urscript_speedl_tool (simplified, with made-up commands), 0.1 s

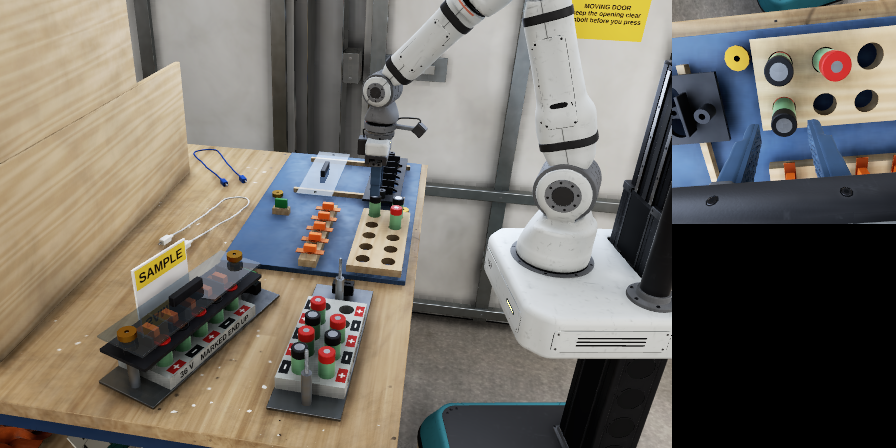R 105 566 1256, 0 100 0, -18 0 -98, 42. Camera 667, 1 47 88, 100 -2 0

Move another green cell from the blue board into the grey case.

speedl(in_tool([0.000, -0.001, 0.082, 0.00, 0.00, 0.00]), a=5)
rq_move(158)
